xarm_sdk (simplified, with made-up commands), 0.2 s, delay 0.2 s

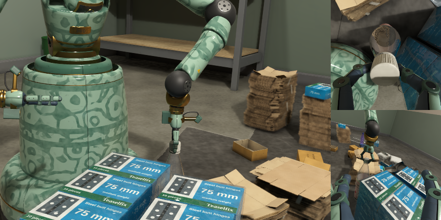R 398 -125 498, 11 99 -9, 93 -7 36, 83, tips 0 -49 96, 0 49 97. L 356 184 337, 1 0 -100, 93 -37 1, 22, tips 0 15 94, 0 -17 94. Camera 1217 -256 730, -87 41 -29, 41 91 5
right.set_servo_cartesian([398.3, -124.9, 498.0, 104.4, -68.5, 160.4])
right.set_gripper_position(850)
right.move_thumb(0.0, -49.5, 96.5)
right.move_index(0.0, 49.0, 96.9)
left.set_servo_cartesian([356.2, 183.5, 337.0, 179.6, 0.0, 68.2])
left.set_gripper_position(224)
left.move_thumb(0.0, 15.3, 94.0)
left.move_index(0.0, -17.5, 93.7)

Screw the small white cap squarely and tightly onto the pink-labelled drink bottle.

right.set_servo_cartesian([398.3, -124.6, 498.2, 104.5, -68.4, 160.3])
left.set_servo_cartesian([354.2, 185.3, 335.7, 180.0, -0.1, 67.6])
left.set_gripper_position(81)
left.move_thumb(0.0, 8.3, 91.5)
left.move_index(0.0, -7.0, 90.7)
